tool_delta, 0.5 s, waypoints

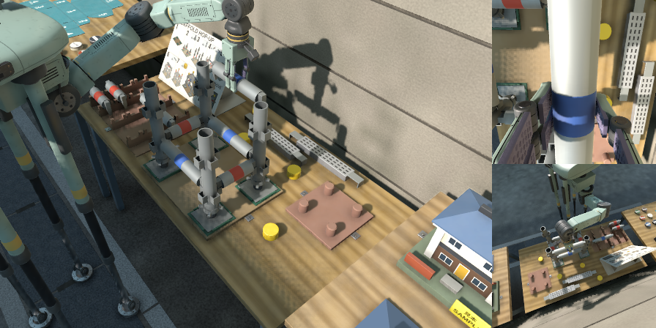R -22 722 1126, -1 100 2, 78 0 63, 41. Base. Camera 1770, 0 69 72, 100 0 0

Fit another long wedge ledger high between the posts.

R502471512501500501491 B500500500
